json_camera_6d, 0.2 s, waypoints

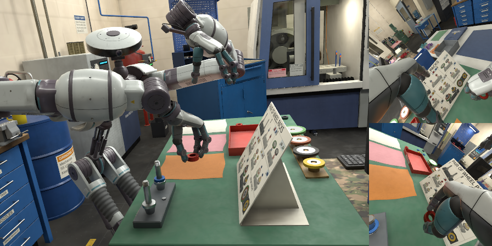R 23 100 981, 12 95 28, 79 -26 55, 31, tips 22 31 153, 30 82 154, 5 83 154. L 95 -151 1035, 11 95 27, -82 -7 57, 119, tips 21 14 152, 30 -130 154, 6 -130 154. Base. Camera 546, -11 -95 -28
{"right": {"position": [0.023, 0.100, 0.981], "rotation": [-0.595, -0.155, 0.789, 0.795, -0.260, 0.548], "gripper": 0.031, "thumb": [0.022, 0.031, 0.153], "index": [0.030, 0.082, 0.154], "middle": [0.005, 0.083, 0.154]}, "left": {"position": [0.095, -0.151, 1.035], "rotation": [-0.567, 0.288, -0.771, -0.816, -0.070, 0.574], "gripper": 0.119, "thumb": [0.021, 0.014, 0.152], "index": [0.030, -0.130, 0.154], "middle": [0.006, -0.130, 0.154]}, "base": [0.000, 0.000, 0.000]}

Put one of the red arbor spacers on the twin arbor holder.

{"right": {"position": [-0.003, 0.095, 0.966], "rotation": [-0.596, -0.158, 0.788, 0.795, -0.257, 0.550], "gripper": 0.016, "thumb": [0.023, 0.044, 0.150], "index": [0.030, 0.075, 0.153], "middle": [0.006, 0.079, 0.153]}, "left": {"position": [0.095, -0.152, 1.035], "rotation": [-0.567, 0.289, -0.771, -0.816, -0.069, 0.574], "gripper": 0.119, "thumb": [0.021, 0.014, 0.152], "index": [0.030, -0.130, 0.154], "middle": [0.006, -0.130, 0.154]}, "base": [0.000, 0.000, 0.000]}
